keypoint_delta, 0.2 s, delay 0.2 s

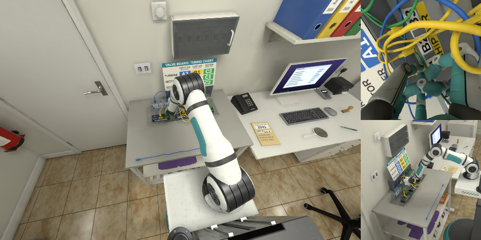R -40 787 789, 7 50 86, -96 25 -7, 15, tips 0 -5 145, 26 -9 108, 16 21 108, -8 11 146, 20 7 93. Base. Camera 1732, 0 81 59, 100 0 0

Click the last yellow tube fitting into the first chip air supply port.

R500501500486507497513499499t500516488i500500500m500500500r509487492l499500501 B500500500
